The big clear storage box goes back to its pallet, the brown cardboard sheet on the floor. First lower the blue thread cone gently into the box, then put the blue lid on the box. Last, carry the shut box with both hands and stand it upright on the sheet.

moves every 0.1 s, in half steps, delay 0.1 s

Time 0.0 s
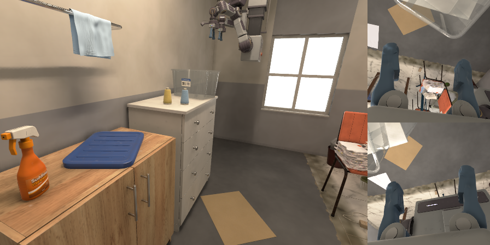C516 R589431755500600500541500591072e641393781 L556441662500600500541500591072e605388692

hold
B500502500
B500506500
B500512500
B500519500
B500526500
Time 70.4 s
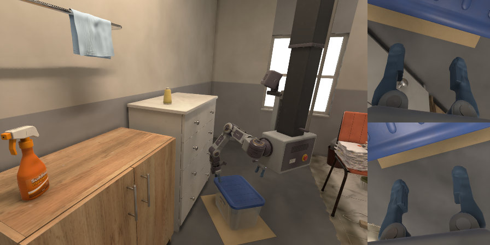C516 R665707601476597495477500597061e713610622 L576707579523597507524501403063e588602570

hold
hold
L500498500500500500500
hold
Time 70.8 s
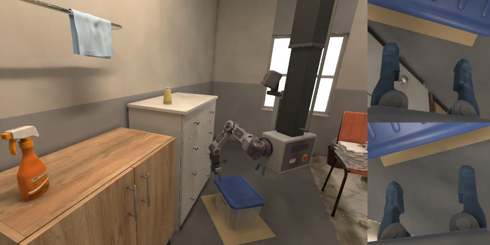C516 R666704601476597494476500597072e715606622 L576704579524597506524500403072e589598569

hold
hold
hold
hold
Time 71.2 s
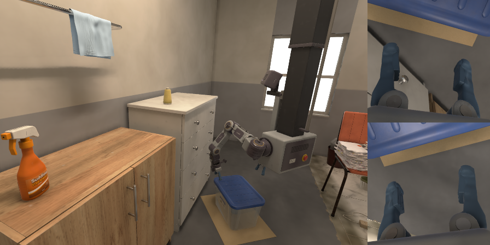C516 R666704601476597494476500597072e715606622 L576704579523597506524500403072e589597569

hold
hold
hold
hold
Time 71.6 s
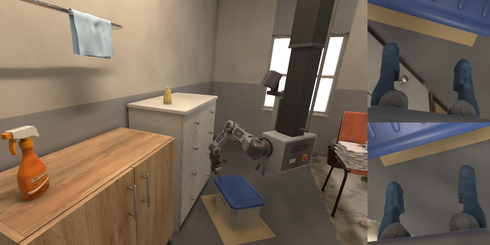C516 R666704601476597494476500597072e715606621 L576704579523597506524500403072e589597569

done
